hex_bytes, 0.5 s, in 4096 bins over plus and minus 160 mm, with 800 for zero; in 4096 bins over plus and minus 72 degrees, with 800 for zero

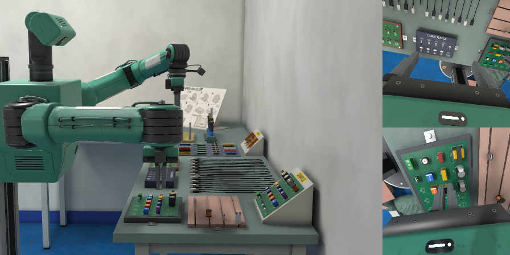R -94 417 1558, 0 100 -1, 100 0 -2, 6. L -51 211 1866, 0 100 0, 2 0 -100, 110. Camera 503, 0 15 99, 100 -1 0

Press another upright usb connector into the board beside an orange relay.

6D34CB9AD8047FE7E9FFF801801800800800800000
